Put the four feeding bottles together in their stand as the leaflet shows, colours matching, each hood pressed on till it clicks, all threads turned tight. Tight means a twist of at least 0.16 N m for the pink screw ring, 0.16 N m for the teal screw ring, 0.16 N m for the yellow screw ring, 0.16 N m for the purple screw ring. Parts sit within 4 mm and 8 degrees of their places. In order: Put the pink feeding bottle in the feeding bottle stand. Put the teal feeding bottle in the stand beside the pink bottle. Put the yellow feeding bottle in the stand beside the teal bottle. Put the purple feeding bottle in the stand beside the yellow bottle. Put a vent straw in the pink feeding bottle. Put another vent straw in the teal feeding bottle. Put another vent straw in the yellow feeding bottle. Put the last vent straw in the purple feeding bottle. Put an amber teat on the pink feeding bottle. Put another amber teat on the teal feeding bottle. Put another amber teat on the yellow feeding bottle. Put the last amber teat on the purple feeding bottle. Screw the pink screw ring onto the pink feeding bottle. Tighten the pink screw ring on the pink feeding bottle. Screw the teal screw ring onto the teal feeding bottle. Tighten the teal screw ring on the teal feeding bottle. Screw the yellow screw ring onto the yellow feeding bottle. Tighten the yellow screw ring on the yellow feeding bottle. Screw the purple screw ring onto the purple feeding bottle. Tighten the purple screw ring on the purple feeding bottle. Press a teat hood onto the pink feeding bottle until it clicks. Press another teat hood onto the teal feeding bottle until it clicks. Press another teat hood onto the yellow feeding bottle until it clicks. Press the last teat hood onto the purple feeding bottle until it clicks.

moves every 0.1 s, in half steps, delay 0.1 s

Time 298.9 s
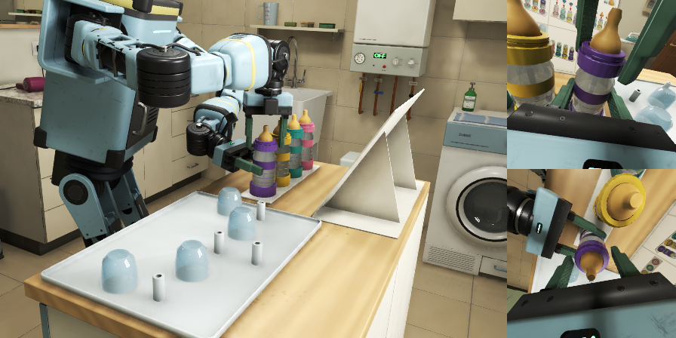C518 R510569520500600501593500537070e460524462 L513583517584517448448500415057e486550617

R501500498500392500500
R500500500500390500500
R500500500500392500500
R500500500500392500500
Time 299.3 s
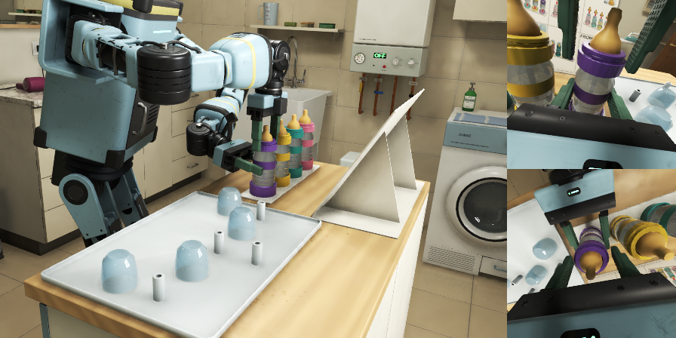C518 R510569520500600500536500593070e460523462 L513583517584517448448500415057e486550617

R500500500502392501500e499492498
R500500500502398501500
R500500500501436498500
hold
